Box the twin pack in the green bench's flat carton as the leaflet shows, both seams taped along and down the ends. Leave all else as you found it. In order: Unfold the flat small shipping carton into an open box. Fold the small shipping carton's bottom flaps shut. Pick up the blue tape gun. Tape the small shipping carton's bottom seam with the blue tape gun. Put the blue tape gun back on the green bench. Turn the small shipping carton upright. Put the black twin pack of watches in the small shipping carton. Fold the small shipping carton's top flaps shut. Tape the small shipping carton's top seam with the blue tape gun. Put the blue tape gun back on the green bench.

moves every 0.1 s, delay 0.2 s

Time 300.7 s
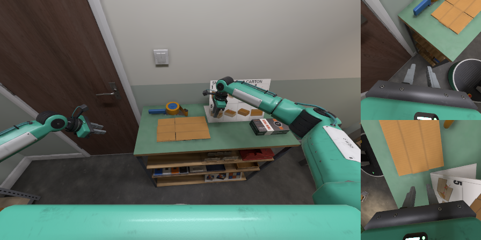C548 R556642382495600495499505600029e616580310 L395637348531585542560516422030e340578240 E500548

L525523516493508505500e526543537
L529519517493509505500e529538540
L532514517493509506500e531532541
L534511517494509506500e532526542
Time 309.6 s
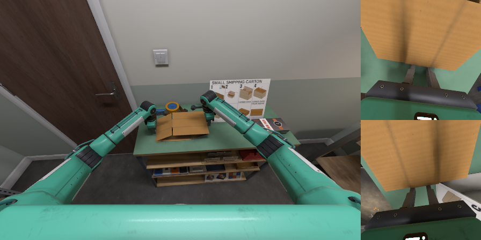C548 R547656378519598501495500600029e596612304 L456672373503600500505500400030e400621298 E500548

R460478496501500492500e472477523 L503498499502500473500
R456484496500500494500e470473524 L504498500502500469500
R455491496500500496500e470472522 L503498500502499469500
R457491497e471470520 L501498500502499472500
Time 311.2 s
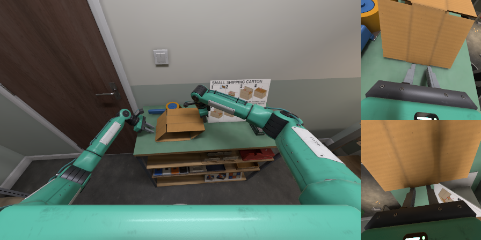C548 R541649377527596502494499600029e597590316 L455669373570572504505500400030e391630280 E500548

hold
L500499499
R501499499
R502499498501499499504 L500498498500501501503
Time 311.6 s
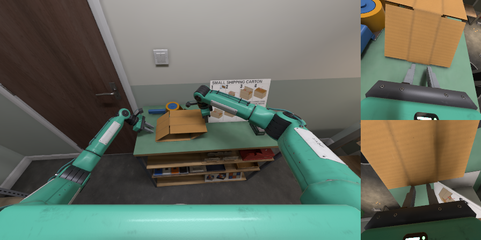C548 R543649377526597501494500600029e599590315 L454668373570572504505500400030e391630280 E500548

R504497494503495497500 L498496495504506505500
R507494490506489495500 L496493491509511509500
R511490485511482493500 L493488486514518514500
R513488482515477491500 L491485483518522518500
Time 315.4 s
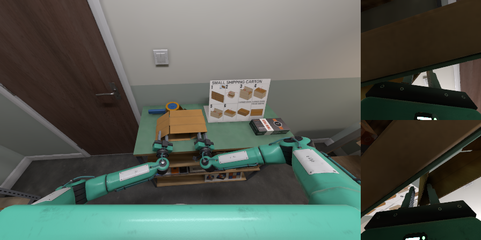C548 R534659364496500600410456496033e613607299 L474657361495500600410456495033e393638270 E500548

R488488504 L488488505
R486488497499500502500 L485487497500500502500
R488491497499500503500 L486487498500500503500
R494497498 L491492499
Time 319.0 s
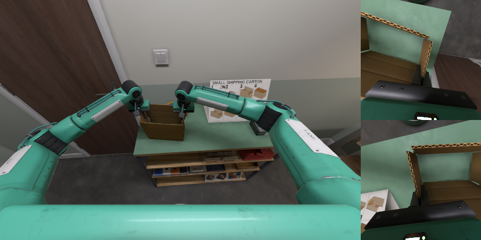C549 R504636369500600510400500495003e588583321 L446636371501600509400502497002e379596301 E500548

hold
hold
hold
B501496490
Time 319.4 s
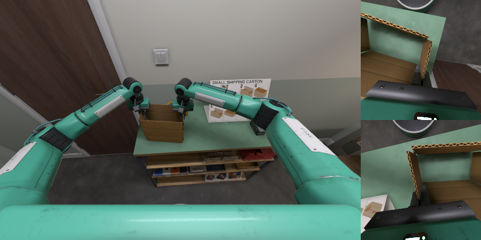C548 R503636369499600500400499496003e586582322 L445636371501600499400501498002e382595304 E500548

B502488473
B503481456
B503475444
B503473439
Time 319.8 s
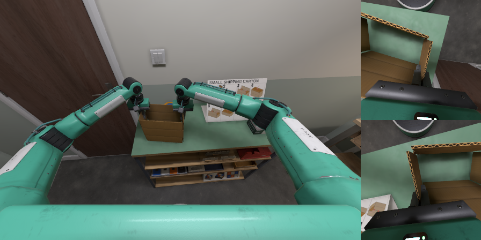C548 R504636369500600501400500496003e588582322 L446636371502600499400502498002e384595304 E500548

B503474441
B503479450
B502485465
B501493483
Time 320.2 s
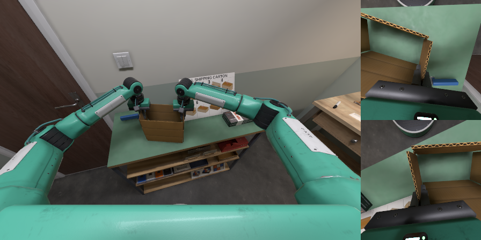C549 R503636368498600500400498496003e585582321 L445636371501600499400501498002e380595303 E500548

hold
hold
hold
hold
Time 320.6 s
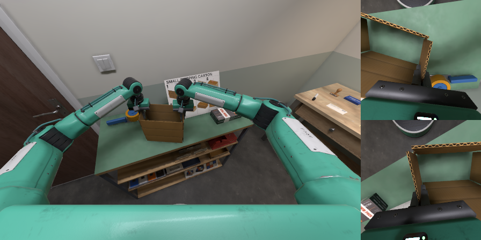C548 R503636369499600500400499496003e585582322 L445636371501600499400501498002e381595304 E500548

hold
R501504499500500500500 L500503499
R499509500 L498508499
R499511500 L497511499
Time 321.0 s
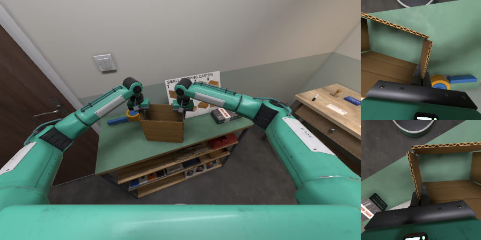C548 R503636369499600500400499496003e586582322 L445636371501600499400501498002e381595304 E500548

R500510500499500499500 L497510499501498501500
R501507500500500499500 L498508499
hold
hold
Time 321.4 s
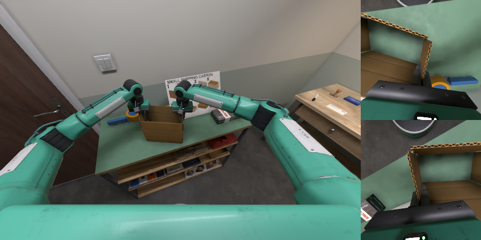C548 R503640370499600499400499495003e584583323 L444639372501600499400501497003e382596304 E500548

R500500501500500500500 L500501501500500500500
hold
hold
hold
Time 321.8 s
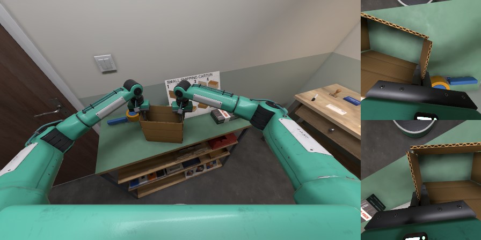C548 R502639370499600499400499495003e583583323 L444639372501600499400501496002e382596304 E500548

hold
R500499499 L500499499500500500500
hold
hold
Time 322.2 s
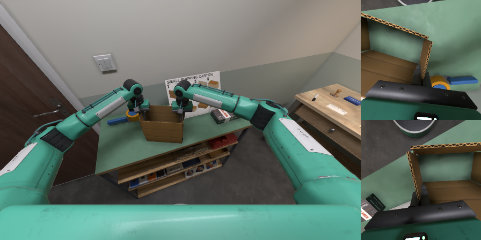C548 R502639370500600499400500495003e584583322 L444639372501600499400501497002e382596303 E500548

hold
hold
R501499498500500500527 L501499498500500500527
hold
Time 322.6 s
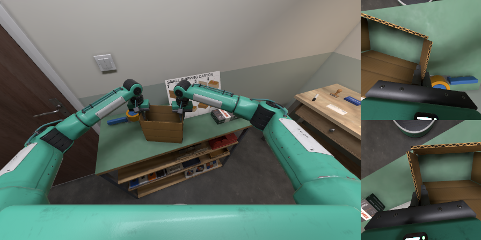C548 R502639370499600499400499495003e584583322 L444639372501600499400501497002e382596303 E500548

R501499499
hold
R501495499 L501495499501499501500
R502487498501501500500 L500486498
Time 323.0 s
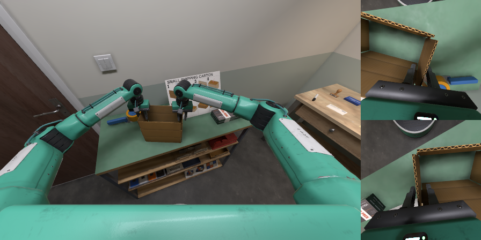C548 R503639370500600499400500495030e584583322 L444639372501600499400501497029e382596303 E500548

R502474498 L500472497
R502458498 L500455498e499478510
R502454499501506500540 L499452499502493500540e495471509
R504464500504518500540 L496466501505478500540e493480503
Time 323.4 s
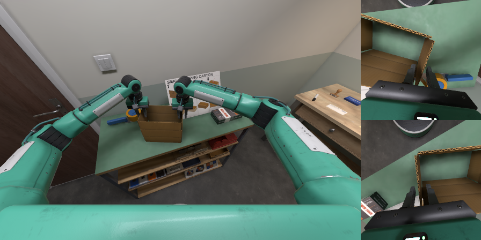C548 R503629369500600500400500496030e585578323 L444627371500600500400500496029e381591305 E500548

R506478501507528500540 L494482502508467498540
R507487502508534501540 L493490503509461497540
R508493502508537502535 L493493503509460495533
R509496503509537504500 L493494504510461494500
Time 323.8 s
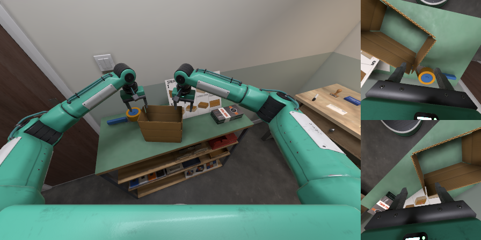C548 R505618370501600509405498532096e588574323 L442617373500599511411505455098e376586304 E500548

R509495503510537505500 L492495504510461493500
R509495502509537507500 L492496503510461491500
R509496502509537508500 L492498503509463490500
R509498502509537510500e510508495 L493500503509465489500
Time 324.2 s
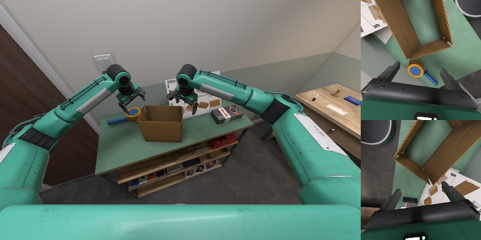C548 R508616372502598521432486572110e591576322 L439616374501597524446521419110e374589300 E500548

R508499503509535511500 L495505502508471490500
R507502502508532511500 L497512501505482494500
R504507501506525509500 L499512500502491497500
R503512501504516506500 L500506499
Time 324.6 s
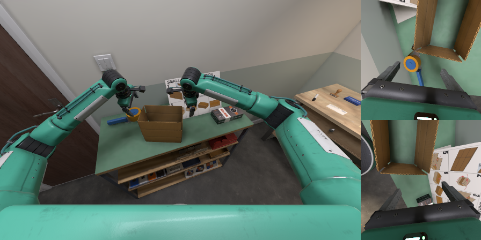C548 R511616373501594533481468593110e595579320 L436617376501593536492536407110e371594295 E500548

R502512500502508503500 L501501499
R502506499 L501499499
R501501498
hold
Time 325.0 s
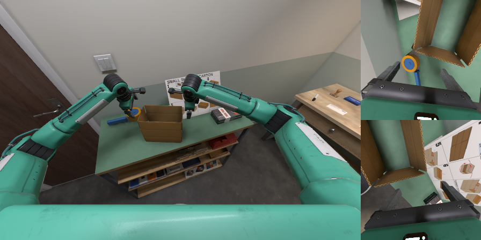C548 R512620374501593537503463593110e596585318 L435620376501593537497537407110e371597293 E500548

hold
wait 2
R502499499 L502499499
hold
L502498499
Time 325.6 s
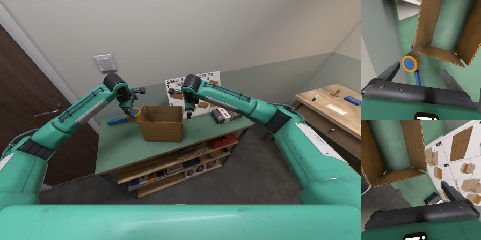C548 R512620374501593537503463593110e596585318 L435620376501593537497537407110e371597293 E500548

hold
hold
hold
Re496513497 L501499499
Re492525494
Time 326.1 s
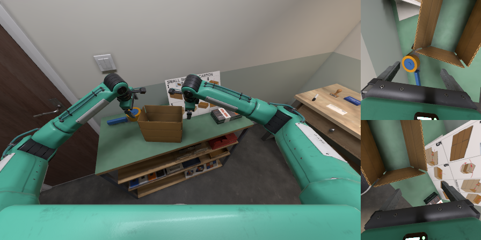C548 R512620374501593537503463593110e597585318 L436620376501593537497537407110e371597294 E500548

Re489529493
Re487529492
Re489523493
hold
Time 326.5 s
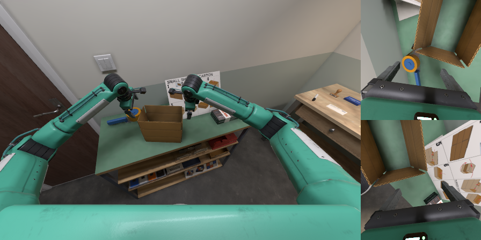C548 R512620374501593537503463593110e594593316 L436620376501593537497537407110e371597294 E500548

hold
R502499499
hold
hold
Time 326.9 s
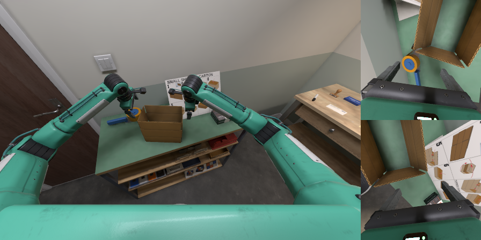C548 R512621374501593537503463593110e591599314 L436620376501593537497537407110e371597294 E500548

R498517500501502501500 L504510503501501500500
R494533500501503501500 L507520506501502500500
R491535500500502500500 L510519504500502500500
R490525500500501500500 L512512501
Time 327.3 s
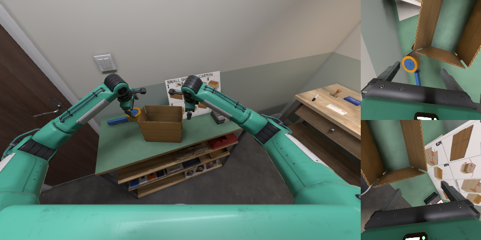C548 R512623374501593538504462592110e591601314 L436622377502593538496538408110e372597294 E500548

R490514499 L513506499
R493503499 L514502498
R497498499 L514500498
L513502498
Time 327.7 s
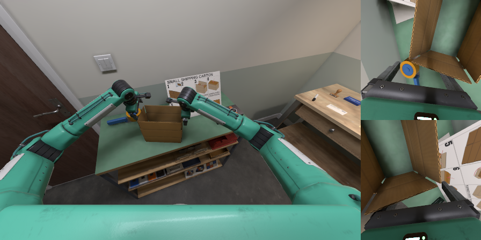C548 R507635374502593537506462592110e587606312 L441628378502593538494538408110e375600295 E500548

L512505498
L510509498
R501496499 L507512499
R502492499 L505512499
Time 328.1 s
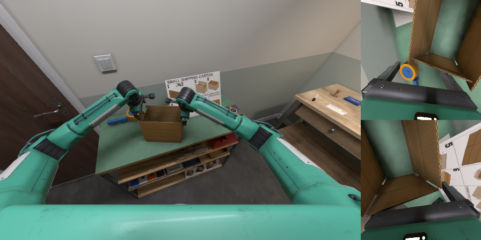C548 R507635374503593538505462592110e587606312 L446629378501593538494538408109e378602297 E500548

R501480499 L505509498
R498471498 L505506498
R490478499
R481493500 L504504499
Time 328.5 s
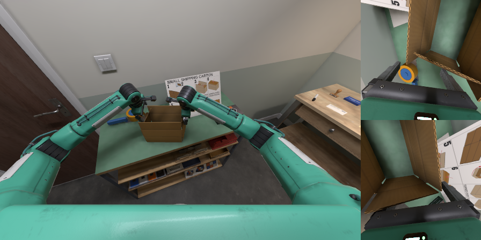C548 R508632374503593538505462592110e588604313 L446632378501593537493537407109e378603296 E500548

R478505500
R477513499
R480515498
R483514498
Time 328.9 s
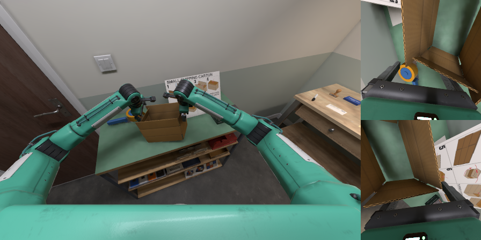C548 R506627375505593537503463593109e583601316 L444633379499593537491537408109e377602297 E500548

R485512497
R486509497
hold
R485500498
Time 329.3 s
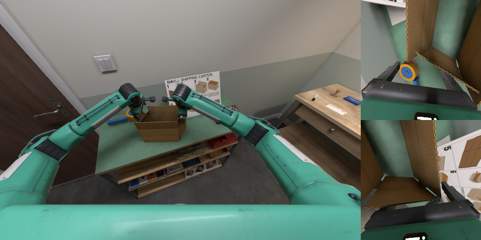C548 R505633375507593537501463593110e582603315 L443632379498593537489537408109e377602297 E500548

hold
hold
R485501498
R485503498
hold
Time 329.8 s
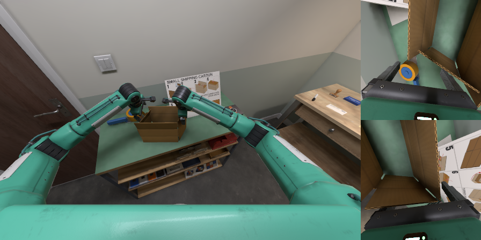C548 R505634375507593537501463593110e582604315 L444632379498593537489536407109e377602297 E500548

hold
R485502498
R485503498
R485504498
hold
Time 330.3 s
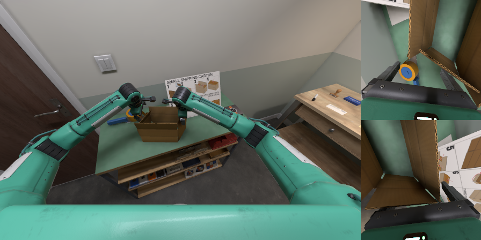C548 R505635376507593537501463593110e582604315 L444632379498593537489536407109e377602297 E500548

hold
R491503498 L507505499
R496502497 L501504499
R502499497 L496503499
R507495498 L491500500
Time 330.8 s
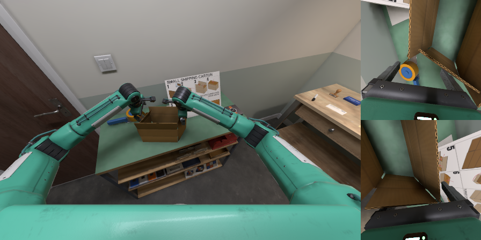C548 R505635376506593537501463593109e583604315 L443632379499593537489536407109e377602297 E500548

R512489498 L488496500
R516484497 L486488499
R516479497 L487483498
R515477498 L488479499
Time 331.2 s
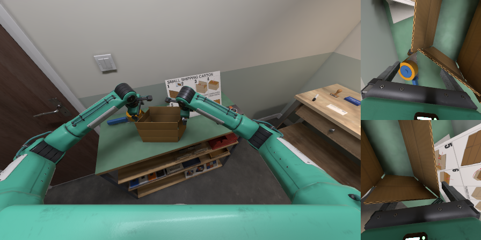C549 R508633374503593537505463593110e588605312 L440632378502593537494537407110e375601294 E500548

R512476499 L489476500
R509477499 L492477500
R506485499 L496485499
hold
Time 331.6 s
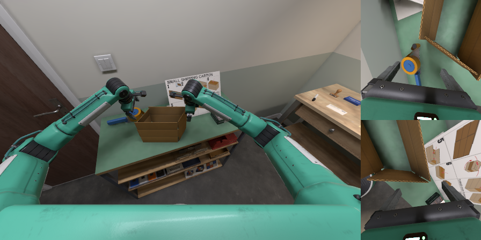C548 R513624374502593538506462592110e592602313 L435624379502593538494538408110e371598293 E500548

L500498499
hold
hold
hold
R500489498500503501460 L502489498500498499460
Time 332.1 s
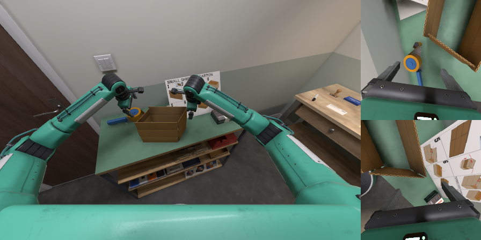C548 R515621374502593538506462592110e593600313 L433620379502593538494538408110e370596293 E500548

R498480497499508503460 L504480496499494497460
R495483495498518508460e492493506 L510484491496484494460
R493493493497529512469e497488507 L514494487493474490471
R492498493496535514500e501482508 L518498485492468488500
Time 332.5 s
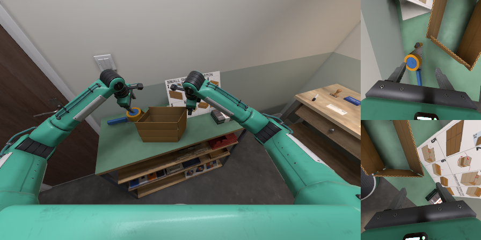C548 R514616373502593536515464592070e591599314 L434615378503593537502537407070e371595294 E500548

R492499493495537514500e500482508 L518499484491465489500e513504510
R492498492495538513500e497485507 L519499483491464491500e506489512
R491498491495539512500e496487506 L518499484492464492500e502482512
R491499491495539512500e495487506 L515501485493466493500e500480510
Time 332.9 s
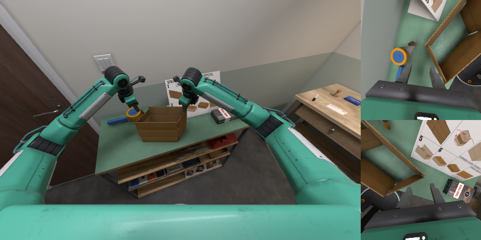C548 R510615371501595530565477572050e591592317 L441615372503596526551521417049e376598298 E500548

R491499492494539511500e495489505 L512504488493469495500e502486509
R491500493494539510500e492493505 L507506492494475497500e505495506
R492502493495539509500e493492504 L504507496496482498500e504498504
R495504494495538507500e494497502 L501504498498491499500e501498502
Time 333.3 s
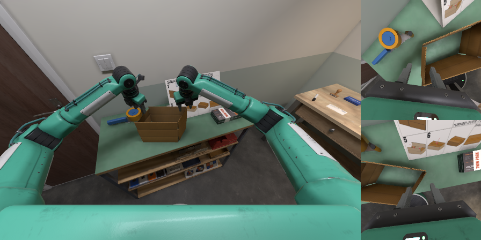C548 R506614368500597522597494524050e589587320 L447616366500599517585508449049e376590302 E500548

R497505495496535506500e496498502 L501500499499497499500
R499506496497527505500e500497501 L501499498
R501504498498519503500e499498501
R502502499498511502500e499501500
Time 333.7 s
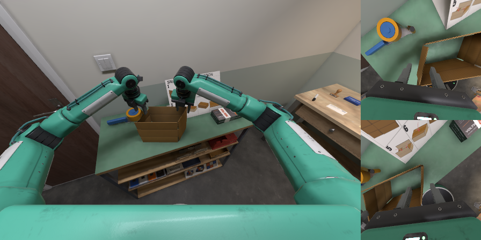C548 R504617366500599516596504471050e587585321 L447618366500599514591505460049e377590302 E500548

hold
hold
hold
R500509498499499500500 L501509498498500500500
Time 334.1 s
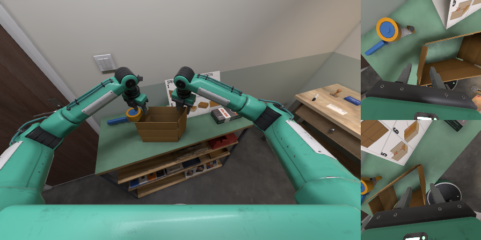C548 R504618366500599514591506458050e587585321 L447618366500599514591505459049e377590302 E500548

R501518497496500500500 L501519498496500500500
R501524498495500500500 L501524498495500500500
R500524499495500500500 L501524498496500500500
R500527497496500500500 L501526498496500500500
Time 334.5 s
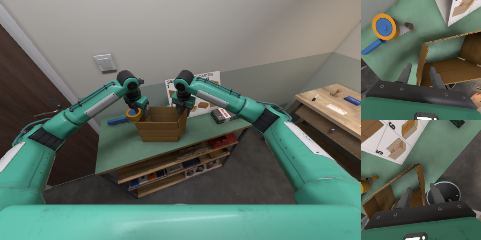C548 R504623365500599510591504458050e587587321 L447623366500600510591504459049e377592302 E500548

R501528497496500500500 L500527498496500500500
R501528498496500500500 L500528498496500500500
R501526498496500501460 L500527498496500501460
R501516498498500501460 L500516499497500501460
